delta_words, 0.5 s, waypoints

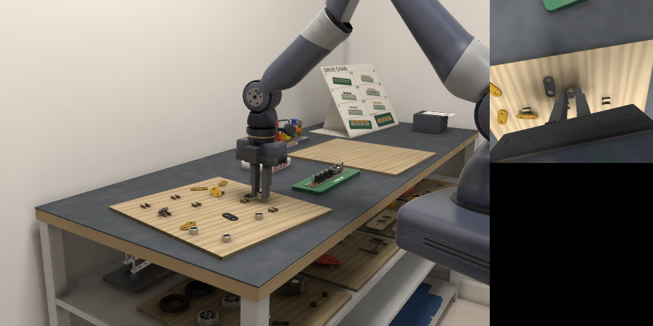R 38 349 1082, 0 100 1, 81 1 -59, 17. Base. Camera 381, 0 25 97, 100 -1 0

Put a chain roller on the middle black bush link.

R right 48 up 44 away 47 tipaway 0 close 17 B500500500
